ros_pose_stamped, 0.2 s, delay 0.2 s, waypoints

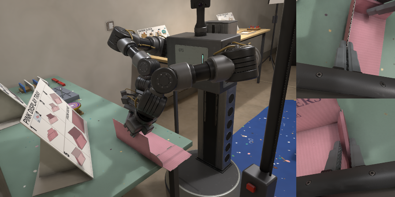R 578 5 28, 60 1 -80, 1 -100 0, 17. L 641 146 88, -3 -61 -79, -100 -1 5, 1. Base. Camera 1030 733 533, -57 -72 -40, -75 65 -9
right_pose: {position: {x: 0.5775, y: 0.0050, z: 0.0283}, orientation: {x: -0.949, y: -0.005, z: -0.316, w: 0.003}}
right_gripper: {position: 0.0170}
left_pose: {position: {x: 0.6414, y: 0.1462, z: 0.0885}, orientation: {x: 0.678, y: -0.661, z: 0.211, w: 0.242}}
left_gripper: {position: 0.0012}
base: {forward: 0.0000, left: 0.0000, turn_left: 0.000}

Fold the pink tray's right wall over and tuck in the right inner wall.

right_pose: {position: {x: 0.5774, y: 0.0014, z: 0.0289}, orientation: {x: -0.949, y: -0.004, z: -0.316, w: 0.001}}
right_gripper: {position: 0.0092}
left_pose: {position: {x: 0.6415, y: 0.1475, z: 0.0872}, orientation: {x: 0.679, y: -0.662, z: 0.211, w: 0.238}}
left_gripper: {position: 0.0000}
base: {forward: 0.0001, left: 0.0000, turn_left: 0.001}
